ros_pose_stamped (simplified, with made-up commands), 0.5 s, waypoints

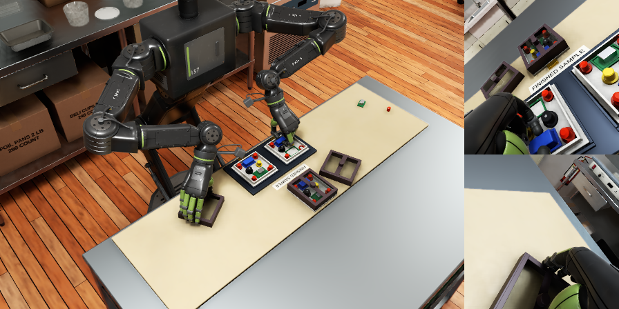R 447 -295 38, 0 0 -100, 50 -87 0, 96, tips 14 -13 123, 21 106 124, 4 106 125, -13 105 121, -28 100 105. L 405 75 33, -4 0 -100, -100 -1 4, 6, tips 17 -31 107, 18 -60 108, 7 -44 64, -10 -43 57, -22 -41 52. Base. Camera 1146 -780 1122, -53 45 -72, 65 76 0
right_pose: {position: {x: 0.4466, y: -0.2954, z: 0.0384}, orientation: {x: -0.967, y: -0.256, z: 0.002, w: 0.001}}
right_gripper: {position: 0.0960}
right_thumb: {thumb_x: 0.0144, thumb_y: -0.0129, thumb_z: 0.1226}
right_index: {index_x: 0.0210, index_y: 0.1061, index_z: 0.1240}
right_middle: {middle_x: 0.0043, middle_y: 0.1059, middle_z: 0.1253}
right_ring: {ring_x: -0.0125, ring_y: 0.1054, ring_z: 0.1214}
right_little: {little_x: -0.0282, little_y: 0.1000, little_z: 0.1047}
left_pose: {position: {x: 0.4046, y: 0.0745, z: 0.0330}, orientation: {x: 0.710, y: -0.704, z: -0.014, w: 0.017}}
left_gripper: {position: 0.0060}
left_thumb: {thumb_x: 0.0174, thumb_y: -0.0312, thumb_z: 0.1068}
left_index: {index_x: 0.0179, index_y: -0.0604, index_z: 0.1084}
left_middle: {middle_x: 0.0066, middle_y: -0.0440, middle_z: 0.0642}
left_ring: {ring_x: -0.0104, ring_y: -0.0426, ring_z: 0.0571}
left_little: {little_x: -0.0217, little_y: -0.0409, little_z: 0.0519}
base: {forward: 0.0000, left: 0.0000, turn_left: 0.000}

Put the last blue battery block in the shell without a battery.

right_pose: {position: {x: 0.4470, y: -0.2955, z: 0.0377}, orientation: {x: -0.967, y: -0.256, z: 0.001, w: 0.001}}
right_gripper: {position: 0.0900}
right_thumb: {thumb_x: 0.0150, thumb_y: -0.0049, thumb_z: 0.1246}
right_index: {index_x: 0.0206, index_y: 0.1027, index_z: 0.1249}
right_middle: {middle_x: 0.0047, middle_y: 0.1040, middle_z: 0.1257}
right_ring: {ring_x: -0.0126, ring_y: 0.1028, ring_z: 0.1219}
right_little: {little_x: -0.0280, little_y: 0.1006, little_z: 0.1045}
left_pose: {position: {x: 0.4060, y: 0.0794, z: 0.0414}, orientation: {x: 0.710, y: -0.704, z: -0.017, w: 0.018}}
left_gripper: {position: 0.0143}
left_thumb: {thumb_x: 0.0174, thumb_y: -0.0264, thumb_z: 0.1067}
left_index: {index_x: 0.0171, index_y: -0.0660, index_z: 0.1079}
left_middle: {middle_x: 0.0065, middle_y: -0.0440, middle_z: 0.0650}
left_ring: {ring_x: -0.0101, ring_y: -0.0420, ring_z: 0.0573}
left_little: {little_x: -0.0213, little_y: -0.0408, little_z: 0.0524}
base: {forward: -0.0005, left: -0.0004, turn_left: 0.000}
